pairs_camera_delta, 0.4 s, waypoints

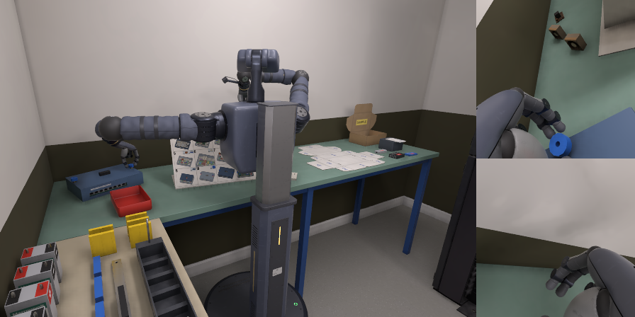R 21 -277 1570, -1 95 31, 8 -31 95, 30, tips 15 24 124, 24 69 125, 6 69 125, -10 40 66, -21 39 60. L -552 30 1407, -1 95 31, -59 24 -77, 29, tips 15 -25 124, 23 -68 125, 6 -68 125, -10 -40 66, -21 -39 59. Base. Camera 547, 1 -95 -31

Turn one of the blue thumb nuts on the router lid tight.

R: position x=+0 y=+0 z=+0 thumb thumb_x=-1 thumb_y=+0 thumb_z=+0 ring ring_x=+0 ring_y=+0 ring_z=-1 little little_x=+0 little_y=+0 little_z=+0 | L: position x=+0 y=+0 z=+0 grip=-23 thumb thumb_x=+0 thumb_y=-8 thumb_z=+0 index index_x=+0 index_y=+8 index_z=+0 middle middle_x=+0 middle_y=+3 middle_z=+0 ring ring_x=+0 ring_y=+0 ring_z=+0 little little_x=+0 little_y=+0 little_z=+0
